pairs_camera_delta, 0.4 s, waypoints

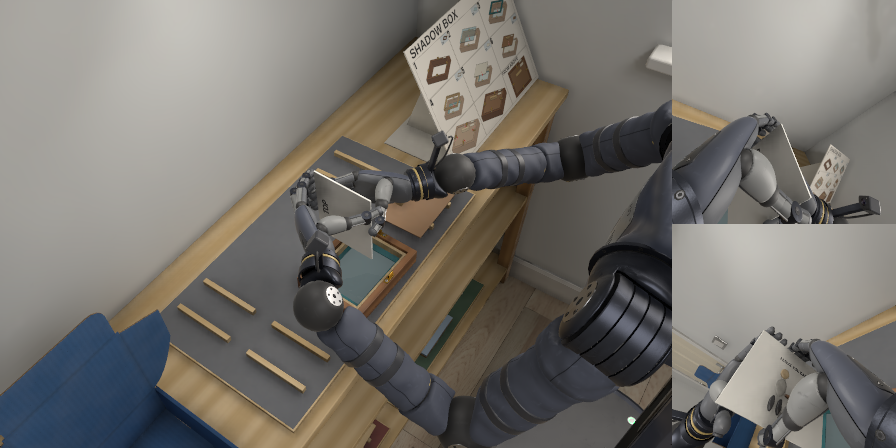R 12 -17 1072, -61 67 -43, -79 -45 43, 96, tips 15 -17 120, 21 113 120, 4 112 122, -12 114 118, -28 106 101. L 14 -52 1034, 62 -58 52, 78 45 -43, 96, tips 15 22 117, 21 -118 117, 4 -118 118, -13 -119 115, -28 -114 95. Camera 1789, -4 -65 -76

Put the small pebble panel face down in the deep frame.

R: position x=+0 y=+0 z=+0 rotation rx=+0.1 ry=+0.0 rz=+0.0 thumb thumb_x=+0 thumb_y=+3 thumb_z=+1 index index_x=+0 index_y=-5 index_z=+2 middle middle_x=+0 middle_y=-1 middle_z=+0 ring ring_x=+0 ring_y=-1 ring_z=+0 little little_x=+0 little_y=+0 little_z=+0 | L: position x=+2 y=-2 z=+2 thumb thumb_x=+0 thumb_y=+2 thumb_z=-1 index index_x=+0 index_y=+0 index_z=+0 middle middle_x=+0 middle_y=+0 middle_z=+0 ring ring_x=+0 ring_y=+0 ring_z=+0 little little_x=+0 little_y=-2 little_z=-1
